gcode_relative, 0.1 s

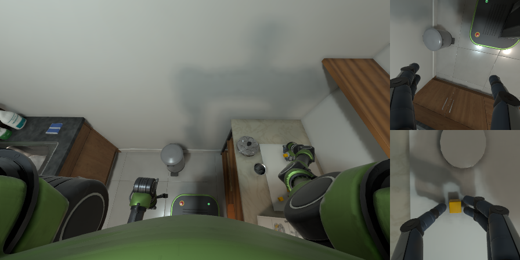R 460 -652 854, 1 -21 -98, -98 -18 3, 31, tips 0 -25 146, 12 24 147, -12 23 147. L 173 230 953, 28 9 -96, -96 -6 -28, 126, tips 0 75 145, 12 -74 147, -12 -74 147. Base. Camera 98 0 1821, 50 1 -87, 3 -100 0

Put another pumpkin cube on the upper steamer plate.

T1 G91 G1 X-0.1 Y-0.1 Z0.3 A0.0 B0.0 C0.0 S21.2
T1 M100 (thumb) 0.0 2.9 0.0
T1 M100 (index) 0.0 -2.4 -0.1
T1 M100 (middle) 0.0 -2.4 -0.1
